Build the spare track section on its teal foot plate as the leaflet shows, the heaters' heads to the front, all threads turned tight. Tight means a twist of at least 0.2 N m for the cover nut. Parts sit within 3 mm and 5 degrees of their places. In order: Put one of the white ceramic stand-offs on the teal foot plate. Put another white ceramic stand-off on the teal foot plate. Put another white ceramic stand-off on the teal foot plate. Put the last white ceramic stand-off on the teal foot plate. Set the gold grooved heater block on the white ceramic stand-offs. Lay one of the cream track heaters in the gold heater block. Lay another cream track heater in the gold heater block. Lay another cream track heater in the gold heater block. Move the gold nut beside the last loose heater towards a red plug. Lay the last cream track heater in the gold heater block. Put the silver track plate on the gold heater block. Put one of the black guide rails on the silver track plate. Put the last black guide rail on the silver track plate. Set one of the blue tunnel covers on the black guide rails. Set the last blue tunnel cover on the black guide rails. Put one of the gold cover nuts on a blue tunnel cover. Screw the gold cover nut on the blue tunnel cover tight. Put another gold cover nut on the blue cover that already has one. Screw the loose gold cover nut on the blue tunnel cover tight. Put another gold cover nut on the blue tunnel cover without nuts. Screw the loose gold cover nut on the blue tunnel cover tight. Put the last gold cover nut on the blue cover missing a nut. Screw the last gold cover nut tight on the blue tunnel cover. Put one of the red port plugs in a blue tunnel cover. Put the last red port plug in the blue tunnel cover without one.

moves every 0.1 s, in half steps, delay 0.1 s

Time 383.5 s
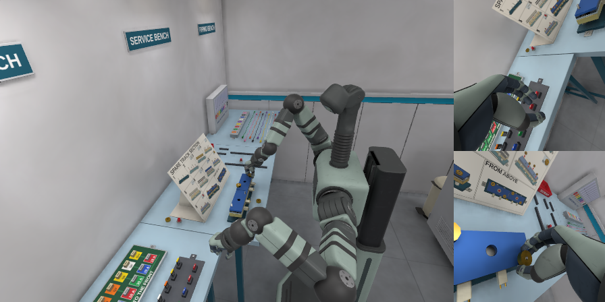C528 R521688526500600500460500592021t507521604i520554605m505556605r491536547e571587514 L486670388499600500575501434024t513479604i519443605m505443605r492466555e554638336

Rt504493500i500508500m500508500r500498505
Rt504496500m500505500r500498506
Rr500499505
Rr500499504
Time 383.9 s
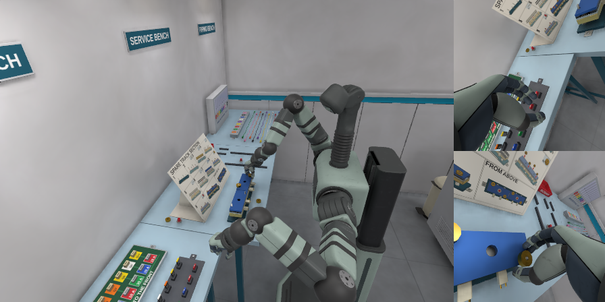C528 R521688526500600500460500592035t511515604i520562605m505564605r492534551e571587515 L486670388499600500575501434024t513479604i519443605m505443605r492466555e554638336

R504498501500496500500
R505500504500476500500
R507500505500454500500
R507498503500446500500m500499500e529494554
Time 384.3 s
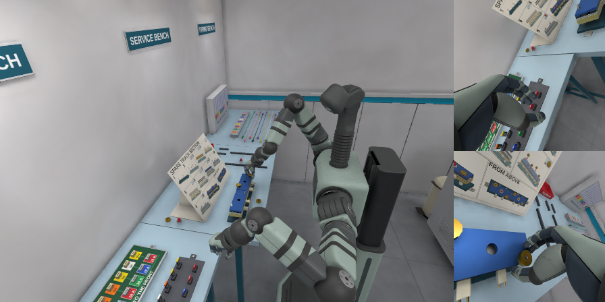C528 R521688526500600500454500589036t512515604i520563605m505564605r492533555e572586516 L486670388499600500575501434024t513479604i519443605m505443605r492466555e554638336

R504498501500448500500e528498557
R501500503500468500500
R502500501500488500500
hold
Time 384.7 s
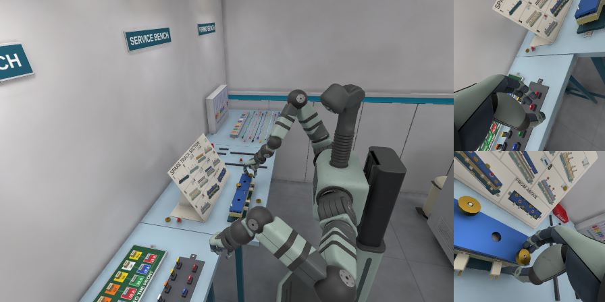C528 R522688527500600500426500567035t512515604i520563605m505563605r492533555e578585526 L487669389499600500575501434024t513479604i519443605m505443605r492466555e554638336

hold
hold
Rt500503500i500497500m500497500
Rt500505500i500495500m500495500
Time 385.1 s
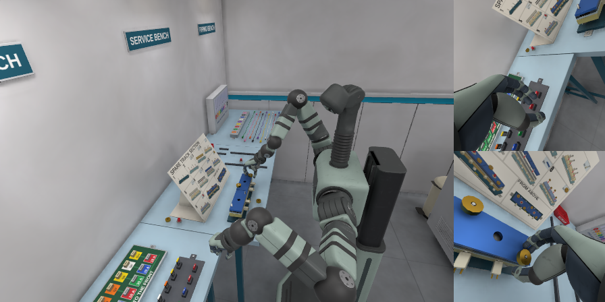C528 R522688526500600500425500567035t512515604i520563605m505563605r492533555e578585526 L486670388499600500575501434024t513479604i519443605m505443605r492466555e554638336

Ri500495500m500495500
Rt500504500i500495500m500495500
Rt500503500i500495500m500495500
Rt500503500i500495500m500495500
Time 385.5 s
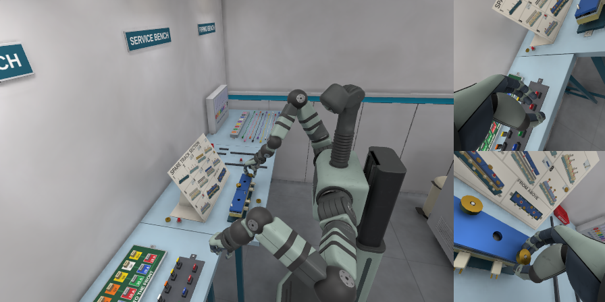C528 R522688526500600500426500567025t512520604i520557605m505557605r492533555e578585526 L486670388499600500575501434024t513479604i519443605m505443605r492466555e554638336

Rt500503500i500499500m500497500
Rt500499500i500499499m500499499
Rt501507498i499495498m500496498
Rt502515496i499491498m500492497r500500498
Rt502520494i499488497m500490496
Rr500500497
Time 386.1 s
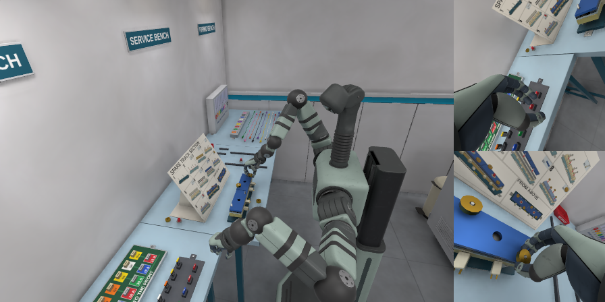C528 R522688527500600500426500567018t513523604i520554605m505553605r492533554e578585526 L486670388499600500575501434024t513479604i519443605m505443605r492466555e554638336

R502498501499516502500t502519494i498488496m500490496
R502498501500544500500r500500498
R503498499500574500500m499490496r500500498
R504498501500598500500
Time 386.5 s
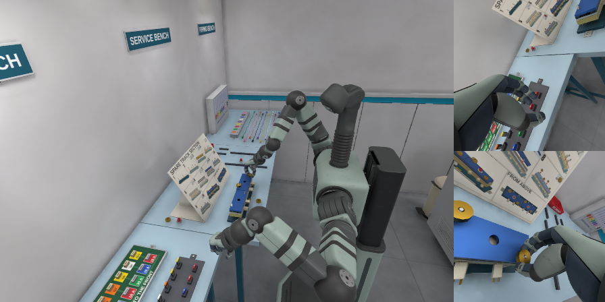C528 R522688527500600500450500587017t509523604i520553605m506553605r492533551e573586517 L486670388499600500575501434024t513479604i519443605m505443605r492466555e554638336

R504498501500610500500t507519494i498490497r500500498
R506498502500616500500t511519494m499488495r500501498
R506498500500606500500t514519494r500501498
R504498500500588500500
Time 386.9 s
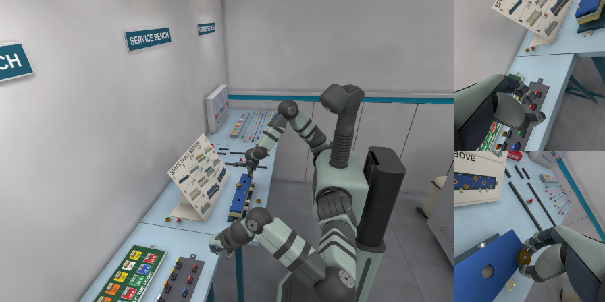C528 R523687527501600500529500596014t504525603i521553605m504551604r492534549e561594508 L486670388499600500575501434024t513479604i519443605m505443605r492466555e554638336

R500496500499560502500t508509498i499494498m500497498
R496498500499530502500t499499500i500499500m500503501r500499501
R497498503500494500500t499498500i500499500
R499498504500456500500t499498500i499499499m500502500
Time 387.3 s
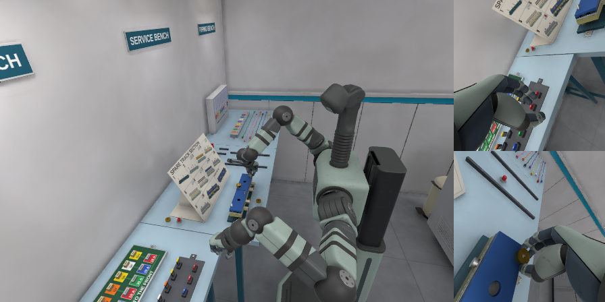C528 R522687527500600500551500586017t504525603i521554606m504553605r492534549e558597507 L486670388499600500575501434024t513479604i519443605m505443605r492466555e554638336

R501498503500426500500t500498500i499500499m500501500
R501498503499404502500t500498500m500502500e544462521
R502498501497392501500t501495500i500504500m501506500
R504500501498390499500t504495501i500506500m501508500r500500503
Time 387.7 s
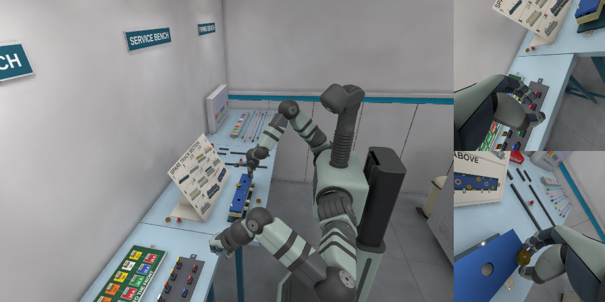C528 R522687527500600500486500599022t504521603i521556605m504557605r492533549e567589512 L486670388499600500575501434024t513479604i519443605m505443605r492466555e554638336

R503500503500390500500t506497501m501505500r500500504
R501500503499390502500t506499501m500501500r500500504
R502498501499394502500t505500501i499500500r500500503e564504620
R502498501500402500500
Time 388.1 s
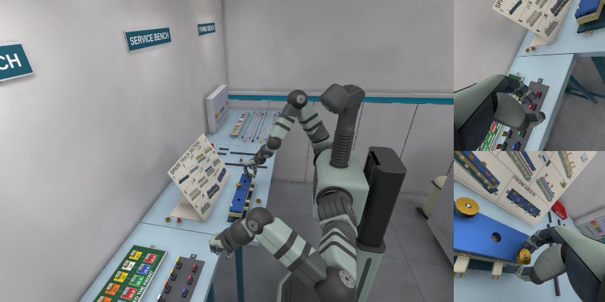C528 R522688526500600499418501557030t511518604i520561605m505561605r492533554e581585531 L486670388499600500575501434024t513479604i519443605m505443605r492466555e554638336

R501498503500408500500r500500502
R501500503500410500500t501500500
R501498503499408502500
R502500501500402500500
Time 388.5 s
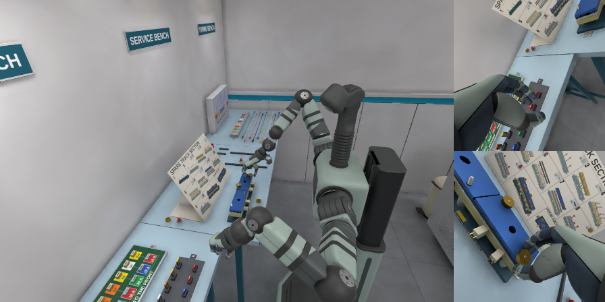C528 R522687526501600498400500491030t512518604i520560605m505561605r492533556e596596556 L486670388499600500575501434024t513479604i519443605m505443605r492466555e554638336

R502500501502394501500
R502500501501400503500t500504500i500496500m500497500
R502498501499418502500t500505500i500495500m500495500
R504498501500448500500i500495500
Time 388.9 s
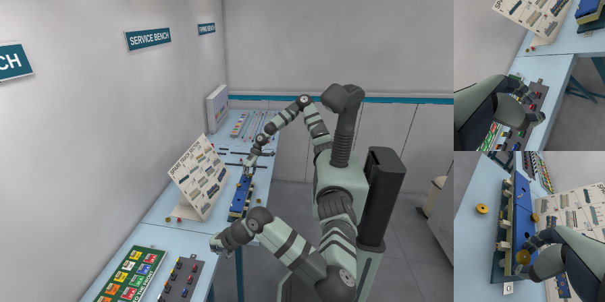C528 R522687526500600499426499433026t512520604i520558605m505559605r492533556e597603562 L486670389499600500575501434024t513479604i519443605m505443605r492466555e554638336

R504500501500478500500t500504500i500495500m500495500
Rt500499500i500497500m500495500
Rt500501500i500499500m501500500
Rt501510497i499496498m500497498r500501499
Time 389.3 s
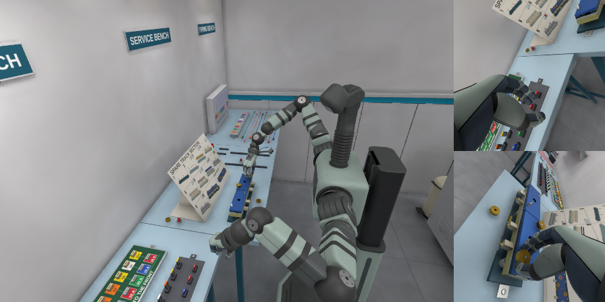C528 R522687526500600499438499422021t513521605i520555606m505555606r492533556e595603562 L486670388499600500575501434024t513479604i519443605m505443605r492466555e554638335

R504500501500518500500t502518494i499492497m500493496r500500497e507504505
R502500501500544500500t502521493i499490497m499490496
R502498501502572501500r500500498
R502498501503596499500i498490497r500500498
